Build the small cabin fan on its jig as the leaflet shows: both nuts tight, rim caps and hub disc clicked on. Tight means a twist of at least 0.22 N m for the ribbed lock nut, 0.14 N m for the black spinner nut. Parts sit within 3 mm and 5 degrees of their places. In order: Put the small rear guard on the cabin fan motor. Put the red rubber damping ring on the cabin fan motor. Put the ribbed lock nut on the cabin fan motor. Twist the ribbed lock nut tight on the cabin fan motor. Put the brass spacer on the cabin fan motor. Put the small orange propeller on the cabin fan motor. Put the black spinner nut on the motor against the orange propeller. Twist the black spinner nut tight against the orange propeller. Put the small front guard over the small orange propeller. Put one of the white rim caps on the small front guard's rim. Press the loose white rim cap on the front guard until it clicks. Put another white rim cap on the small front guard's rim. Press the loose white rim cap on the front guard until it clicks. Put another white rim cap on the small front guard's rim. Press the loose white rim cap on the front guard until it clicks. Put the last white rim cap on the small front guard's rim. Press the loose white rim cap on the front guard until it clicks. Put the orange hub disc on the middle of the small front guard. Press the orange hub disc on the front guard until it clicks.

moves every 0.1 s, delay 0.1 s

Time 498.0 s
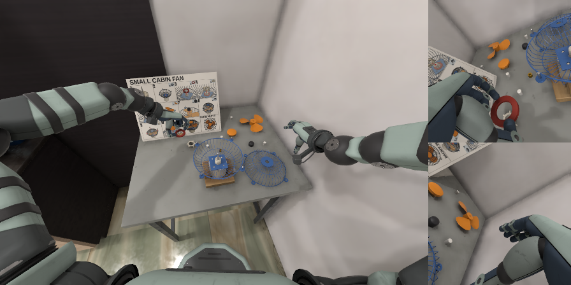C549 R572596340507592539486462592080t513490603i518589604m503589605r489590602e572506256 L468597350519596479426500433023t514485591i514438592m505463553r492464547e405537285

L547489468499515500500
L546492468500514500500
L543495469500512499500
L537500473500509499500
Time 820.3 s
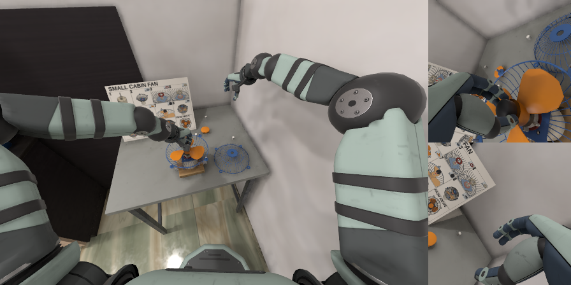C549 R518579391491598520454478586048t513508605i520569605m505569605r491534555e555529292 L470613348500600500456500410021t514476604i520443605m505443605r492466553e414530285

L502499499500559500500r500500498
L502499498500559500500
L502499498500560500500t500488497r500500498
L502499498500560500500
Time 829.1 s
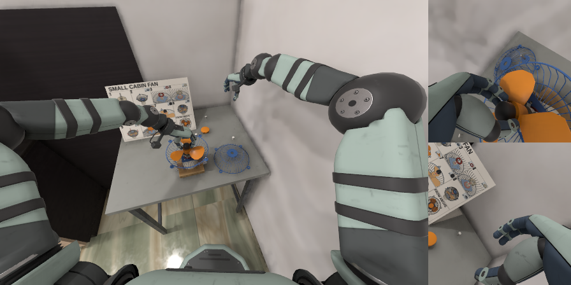C549 R519579391491598520454478586048t513508605i520569605m505569605r491534555e555529292 L470613347500600500410501457028t512482604i520441605m505440605r492466550e410535286

L501499500500442500500
L501498500501444500500
L501499500501445500500
L501499500501445500500t500499500i500499500r500500503e563491515
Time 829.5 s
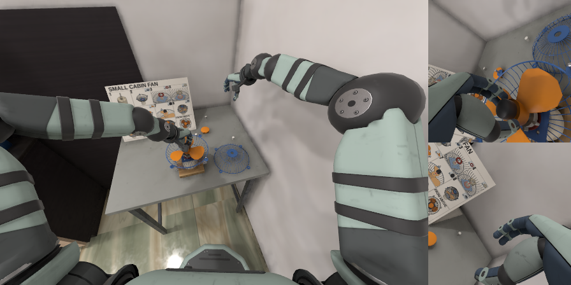C549 R518579391491598520454478586048t513508605i520569605m505569605r491534555e555529292 L470614347500600500473500404030t512482604i520440605m505439605r492466553e419527286

L501499500501453500500t501496500m500504500
L501500499501464500500
L500500499500488500500t500496500i500499500
L500500499500513500500t500499500m500499500
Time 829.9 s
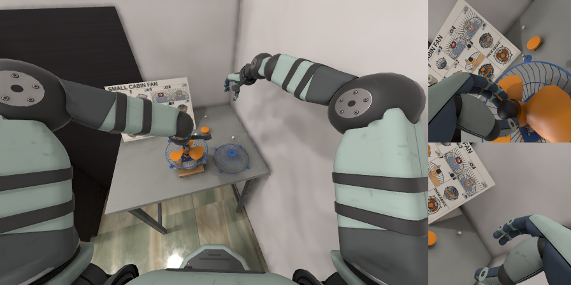C549 R518579391491598520454478586048t513508605i520569605m505569605r491534555e555529292 L469613347500600501542501409026t513479604i520439605m505442605r492466555e441524290

L499499498500534500500t500497499i500501500m500501499r500500499
L499499498500548500500t500496499i500502500m500502499r500500497
L499499498499554500500e437516490
L500499499500555501500t500497500i500502500m500503500
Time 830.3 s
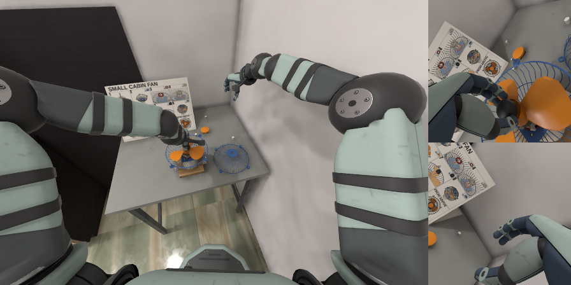C549 R518579391491598520454478586048t513508605i520569605m505569605r491534555e555529292 L470613347500600501499501400024t513477604i520439605m505441605r492466554e427525287

L501500499500557500500t500495499i499502500m500504499r500500498
L502500499500558500500t500498500i499501500m500503500r500500498
L502499498500560500500t500496499i500502500m501504499r500500498
L503499498500560501500t500495499i500502500r500500498
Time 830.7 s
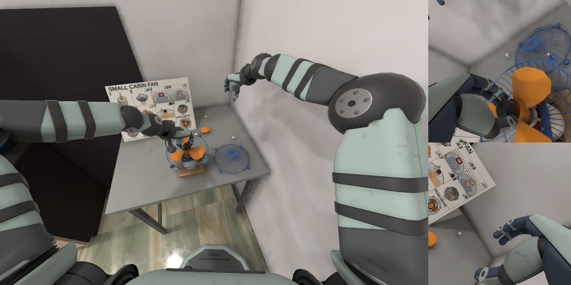C549 R519579391491598520454478586048t513508605i520569605m505569605r491534555e556529292 L470613347500600500426500433022t513477604i519441605m504442605r492466552e410533285

L503500497500560501500t500493499i500502500m501504499r500500498
L502500497500559500500t500491498i500502500m500505499r500500498
L502499498500559500500t499490498r500499498
L503500498499560501500t499489497i500502499
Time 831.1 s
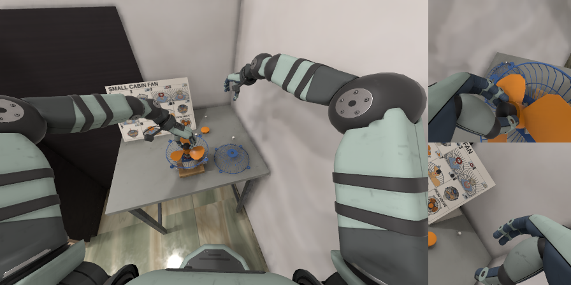C549 R519579391491598520454478586048t513508605i520569605m505569605r491534555e556529292 L470613347501600501401501514021t514478604i519443605m505443605r492466549e418537293

L503499498499552501500t499495499i500501500m500502499
L504499497500540501500t499500500i500499500m500499500r500501501
L504499496500525500500t499501500i500498501
L503499497500511500500i500498500m500498500
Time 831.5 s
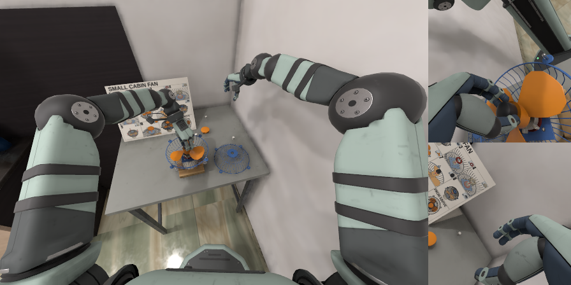C549 R519579391491598520454478586048t513508605i520569605m505569605r491534555e555529291 L469613347501600500436500577022t516479605i520444605m505444605r492465548e436542301

Lt498499499i500498500m500498500
L502500498t498499500i500497500m500497500
Lt497499499i500498500
hold
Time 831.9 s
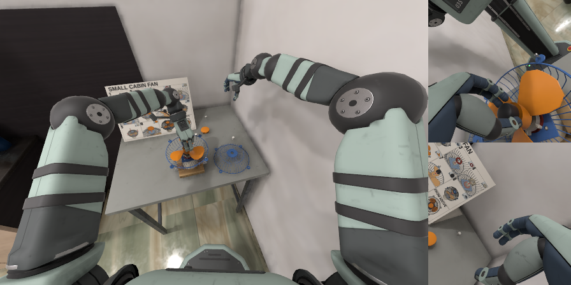C549 R519579391491598520454478586048t513508605i520569605m505569605r491534555e555529292 L469613347501600500444501583028t516482605i520442605m505441605r492466549e438543302

L502499499500492501500
L502499501500480501500t497498500
L502499501500465501500t497497500
L501499500500451500500
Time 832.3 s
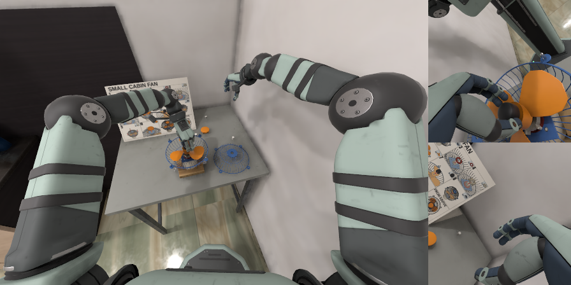C549 R518579391491598520454478586048t513508605i520569605m505569605r491534555e555529291 L470613347500600500434500575030t515483604i520440605m505440605r492466549e435542301

L500499499500443500500t498497499e452491479
L499499498501441500500t500496499
L499499498501441500500
L501498499501441500500t502497500
